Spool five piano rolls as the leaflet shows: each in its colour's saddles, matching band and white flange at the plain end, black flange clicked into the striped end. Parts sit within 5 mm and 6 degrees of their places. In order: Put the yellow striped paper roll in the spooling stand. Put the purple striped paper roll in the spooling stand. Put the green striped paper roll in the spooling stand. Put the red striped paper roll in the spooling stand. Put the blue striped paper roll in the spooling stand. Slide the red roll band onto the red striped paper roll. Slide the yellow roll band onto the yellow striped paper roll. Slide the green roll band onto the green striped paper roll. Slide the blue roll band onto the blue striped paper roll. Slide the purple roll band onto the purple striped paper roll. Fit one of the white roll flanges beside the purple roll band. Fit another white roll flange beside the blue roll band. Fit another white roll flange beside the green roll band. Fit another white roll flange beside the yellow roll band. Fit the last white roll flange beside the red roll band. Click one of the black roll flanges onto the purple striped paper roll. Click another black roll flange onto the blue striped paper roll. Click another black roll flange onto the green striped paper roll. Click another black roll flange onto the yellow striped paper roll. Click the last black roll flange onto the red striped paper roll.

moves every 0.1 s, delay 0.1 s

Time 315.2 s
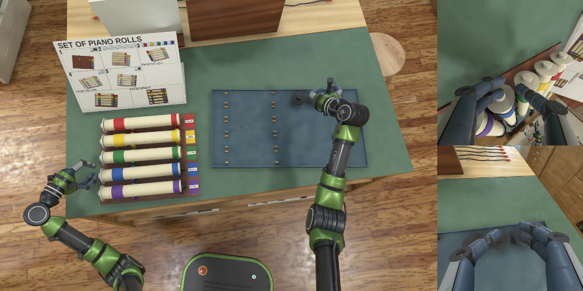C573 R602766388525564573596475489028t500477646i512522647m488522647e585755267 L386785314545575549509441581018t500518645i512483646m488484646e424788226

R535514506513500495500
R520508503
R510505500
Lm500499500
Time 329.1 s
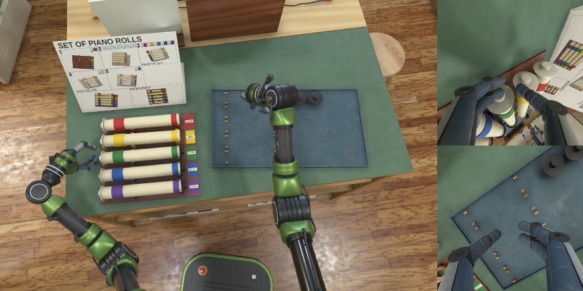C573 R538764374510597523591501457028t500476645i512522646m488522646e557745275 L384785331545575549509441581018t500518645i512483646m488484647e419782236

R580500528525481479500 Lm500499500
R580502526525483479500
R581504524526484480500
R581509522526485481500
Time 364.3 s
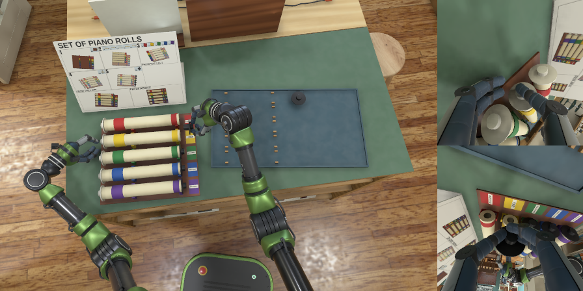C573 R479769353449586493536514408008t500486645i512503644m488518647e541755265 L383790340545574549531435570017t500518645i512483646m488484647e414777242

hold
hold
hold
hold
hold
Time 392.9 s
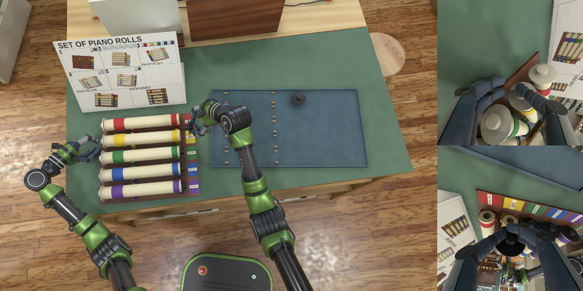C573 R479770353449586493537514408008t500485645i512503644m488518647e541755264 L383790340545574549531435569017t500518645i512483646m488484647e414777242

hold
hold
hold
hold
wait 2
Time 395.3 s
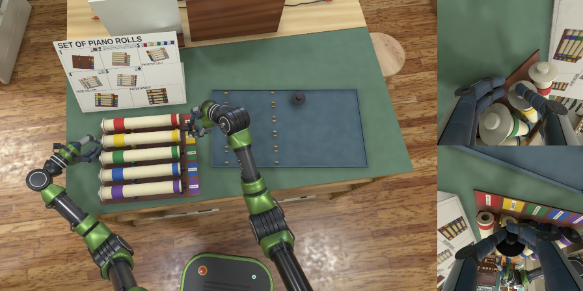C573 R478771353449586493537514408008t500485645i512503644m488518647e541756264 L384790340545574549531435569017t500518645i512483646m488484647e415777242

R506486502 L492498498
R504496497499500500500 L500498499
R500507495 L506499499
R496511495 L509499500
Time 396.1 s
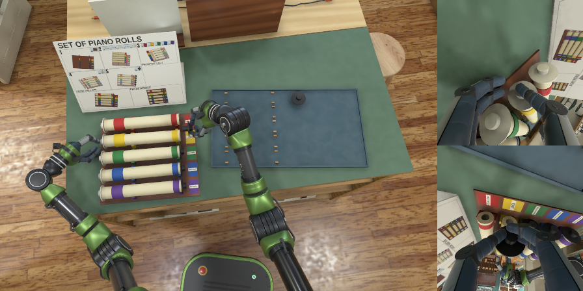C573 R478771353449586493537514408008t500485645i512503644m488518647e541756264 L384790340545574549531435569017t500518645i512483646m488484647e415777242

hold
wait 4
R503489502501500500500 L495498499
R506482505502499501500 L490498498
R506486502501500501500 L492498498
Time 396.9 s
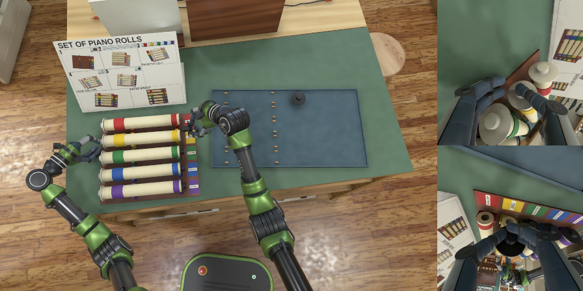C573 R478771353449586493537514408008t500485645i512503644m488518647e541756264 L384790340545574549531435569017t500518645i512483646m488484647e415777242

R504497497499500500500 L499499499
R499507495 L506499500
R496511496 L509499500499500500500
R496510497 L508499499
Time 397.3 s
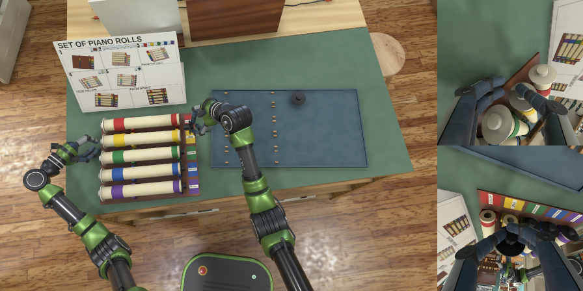C573 R479769353449586493537514408008t500485645i512503644m488518647e541755265 L383790340545574549531435569017t500518645i512483646m488484647e414777242

L505499499
hold
hold
hold
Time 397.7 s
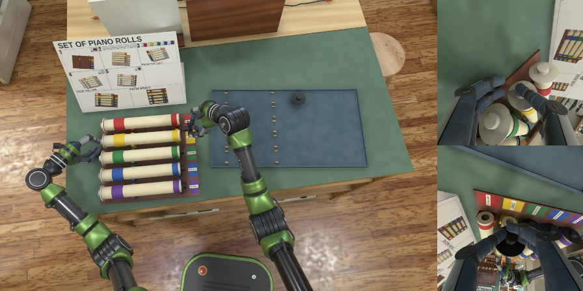C573 R478772353449586493537514408008t500485645i512503644m488518647e541756264 L384790340545575548531436570017t500518645i512483646m488484647e415777242

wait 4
R504490502501500500500 L495499498
R506483504502500501500 L490499498
R506485502 L492498498501500500500
R504496497499500500500 L499498499
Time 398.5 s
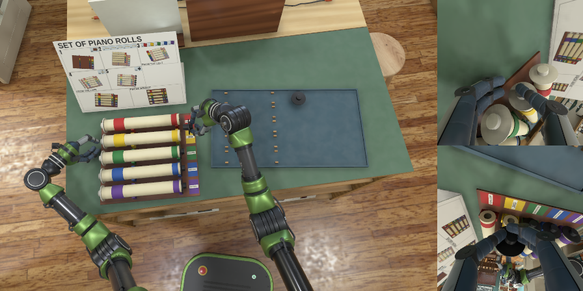C573 R479769354449586494537515408008t500485645i512503644m488518647e541755265 L382790340545575548532436570017t500518645i512483646m488484647e414776242

R500506494 L506499499
R496512495 L510499500
R496510497
R497506498
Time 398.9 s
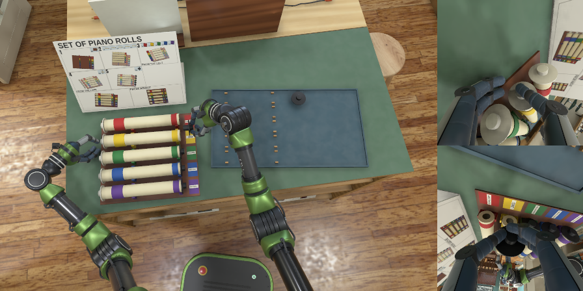C573 R479771353449586493537514408008t500485645i512503644m488518647e541756264 L384790340546575549531435570017t500518645i512483646m488484647e415777242

hold
hold
hold
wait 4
R504489502502500500500 L495498498
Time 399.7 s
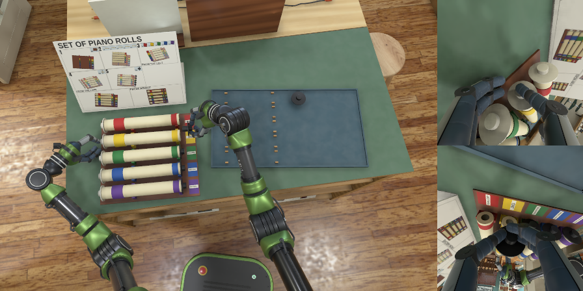C573 R478772353449586493537514408008t500485645i512503644m488518647e541756264 L384790340546574549531435570017t500518645i512483646m488484647e415777242

R506482504503500501500 L490498498
R507486502501500500500 L492498498
R504497497499500500500 L499499499
R500507495 L506499499
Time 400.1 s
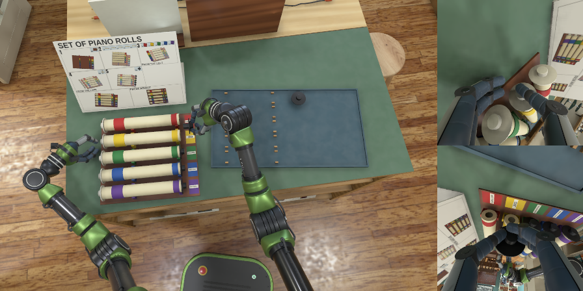C573 R479768354449586494537515408008t500485645i512503644m488518647e541755265 L382790340546574549531435569017t500518645i512483646m488484647e414776242

R496512495 L510499500
hold
L505499499
hold
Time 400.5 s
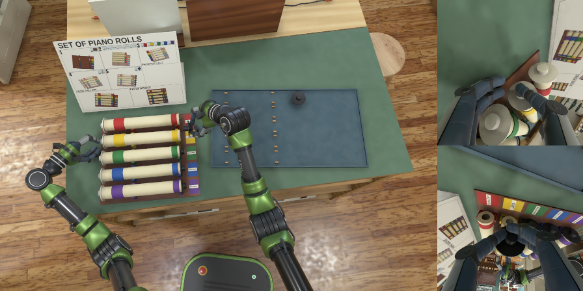C573 R478771353449586493537514408008t500485645i512503644m488518647e541756264 L384790340546575549531435570017t500518645i512483646m488484647e415777242

R500500499
hold
hold
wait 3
R504490502501500500500 L495498498
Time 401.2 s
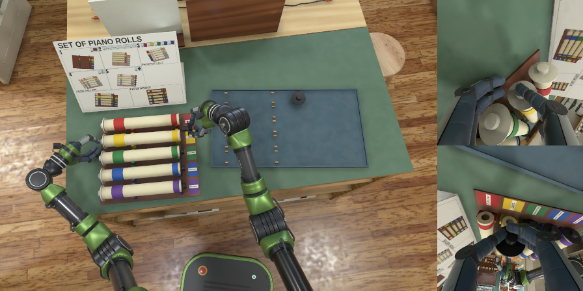C573 R478772353449586493537514408008t500485645i512503644m488518647e541756264 L384790340546574549531435570017t500518645i512483646m488484647e415777242

R506483504502500501500 L490498498
R507486501501500500500 L492498498
R504496497499500500500 L499499499
R500506495 L506499499
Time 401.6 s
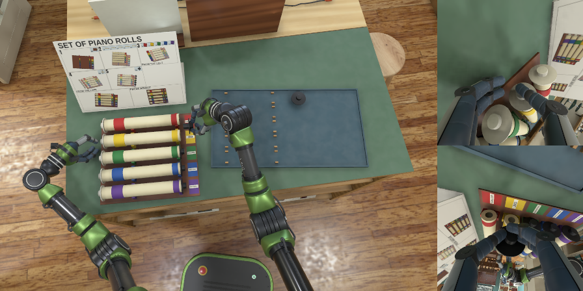C573 R480768354449586494537515408008t500485645i512503644m488518647e541755265 L382790340546574549531435569017t500518645i512483646m488484647e414776242

R496511495 L510499500
R496510496
hold
hold
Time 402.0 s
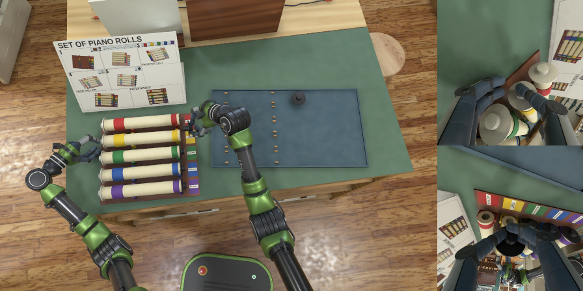C573 R478771353449586493537514408008t500485645i512503644m488518647e541756264 L384790340546575549531435570017t500518645i512483646m488484647e415777242

hold
hold
R501499499
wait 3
R504490502501500500500 L495498498
R506483504502500501500 L490498498
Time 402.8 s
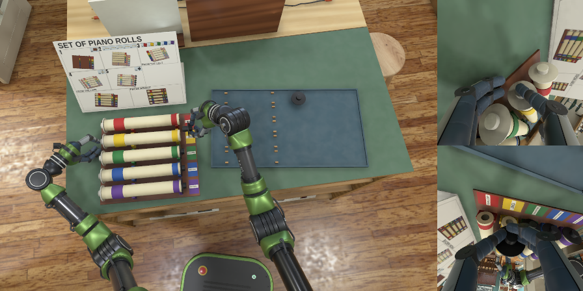C573 R478771353449586493537514408008t500485645i512503644m488518647e541756264 L384790340546574549531435570017t500518645i512483646m488484647e415777242

R506486502501500500500 L493498498
R504496497499501500500 L500499499
R500506495 L506499499
R496511495 L509499500
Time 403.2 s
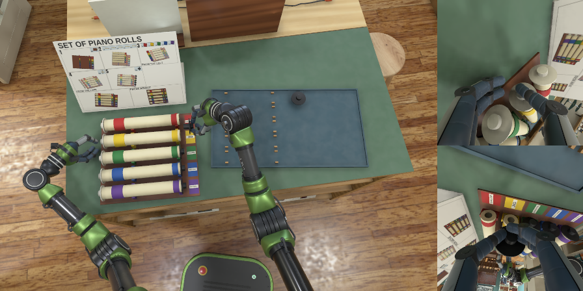C573 R480768354449586494536515408008t500485645i512503644m488518647e541755265 L382790340546574549531435569017t500518645i512483646m488484647e414776242

R496510497 L508499499
hold
hold
hold
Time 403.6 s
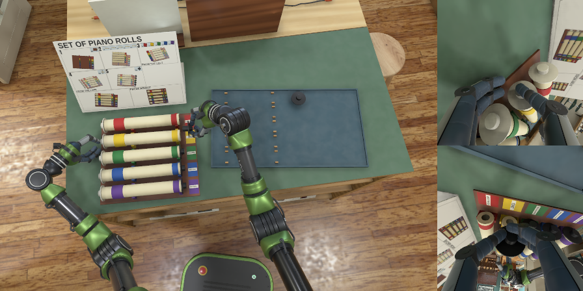C573 R478771353449586493536514408008t500485645i512503644m488518647e541756264 L384790340546575549531435570017t500518645i512483646m488484647e415777242

hold
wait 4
R503489501501499500500 L495499499
R505482503502499500500 L490499498
R506486501501499500500 L492498498
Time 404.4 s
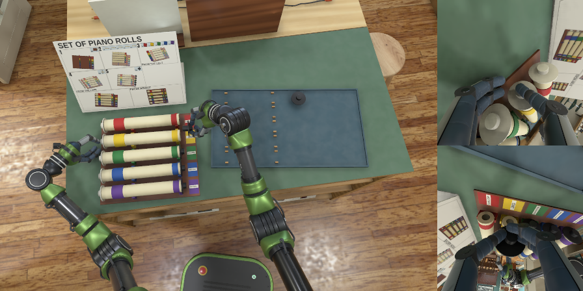C573 R479770353449586493536514408008t500485645i512503644m488518647e541756264 L384790340546575549531435570017t500518645i512483646m488484647e415777242

R504497497499500500500 L499498499
R500507495 L506499499
R497511496 L509499500
R496509497 L508499500
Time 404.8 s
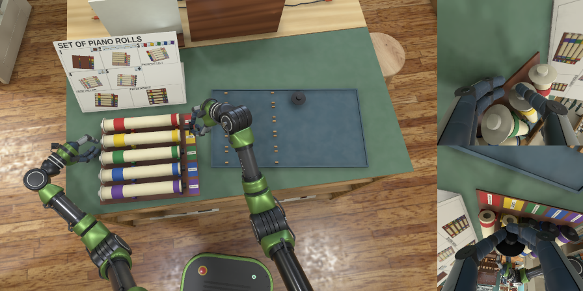C573 R479769353449586493536514408008t500485645i512503644m488518647e541755265 L383790340546574549531435569017t500518645i512483646m488484647e414776242

hold
hold
hold
hold
R501499499
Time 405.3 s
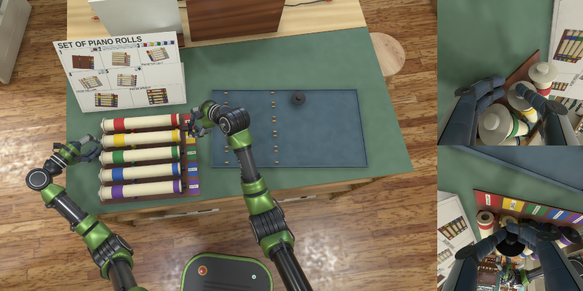C573 R478771353449586493536514408008t500485645i512503644m488518647e541756264 L384790340546574549531435570017t500518645i512483646m488484647e415777242

hold
hold
R501499499
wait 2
R504490502501500500500 L495499498
R506483504502499500500 L490499497
R506486502501500500500 L492498498
R504496497 L499498498
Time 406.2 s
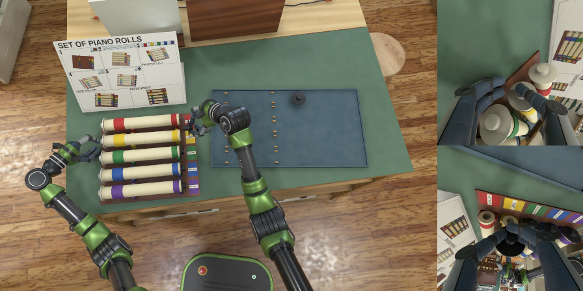C573 R479769354449586493536515408008t500485645i512503644m488518647e541755265 L383790340546575549531435569017t500518645i512483646m488484647e414777242

R500507495499500500500 L506499499
R496512495499500500500 L509499499
L508499499
hold
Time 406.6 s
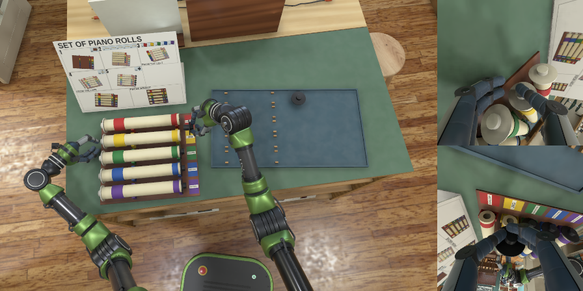C573 R479770353449586493537514408008t500485645i512503644m488518647e541756264 L383790340546574549531435569017t500518645i512483646m488484647e414777242

hold
R500500499
hold
hold
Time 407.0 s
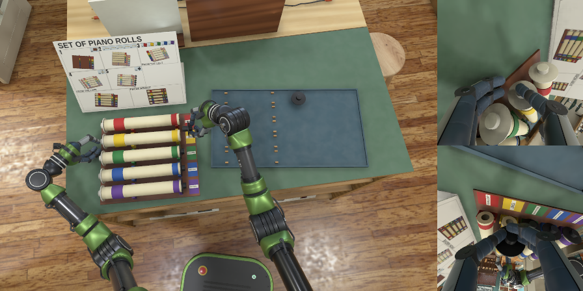C573 R478771353449586493537514408008t500485645i512503644m488518647e541756264 L384790340546574549531435570017t500518645i512483646m488484647e415777242

hold
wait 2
R504490502501500500500 L495499499
R506483504502499501500 L490499498
R507486502501500500500 L493498499
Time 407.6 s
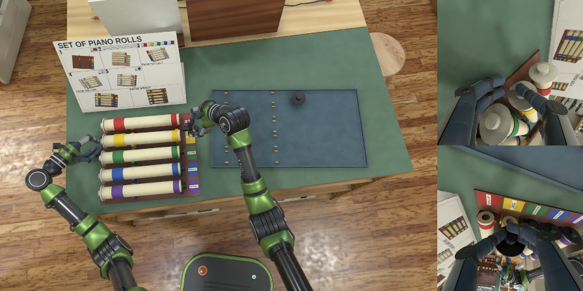C573 R479770353449586493537514408008t500485645i512503644m488518647e541756264 L383790340546575549531435570017t500518645i512483646m488484647e415777242

R504496497 L500499499
R500506494499501500500 L506499499
R496512495499500500500 L509499499
R496510496499500500500
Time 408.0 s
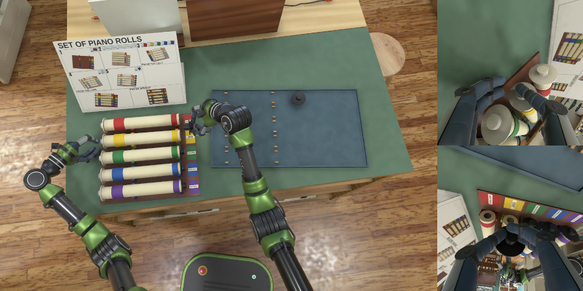C573 R479769353449586493536514408008t500485645i512503644m488518647e541755265 L383790340546574549531435569017t500518645i512483646m488484647e414776242

L505498499
hold
hold
R501499499
L501499499
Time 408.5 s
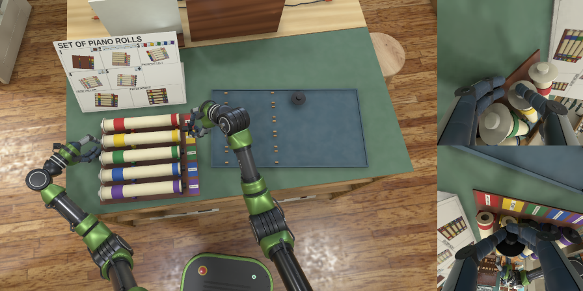C573 R478772353449586493536514408008t500485645i512503644m488518647e541756264 L384790340546574549531435570017t500518645i512483646m488484647e415777242

hold
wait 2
R504490502502500500500 L495499499
R506483504503499501500 L490499498
R506486502501500501500 L492498499
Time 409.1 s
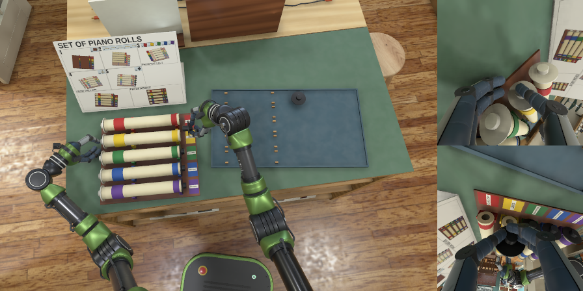C573 R479769354449586494537515408008t500485645i512503644m488518647e541755265 L383790340546575549531435569017t500518645i512483646m488484647e414777242

R504496497499500500500 L499498499
R500506495 L506499500
R496511495 L509499500
R496510497 L508499499
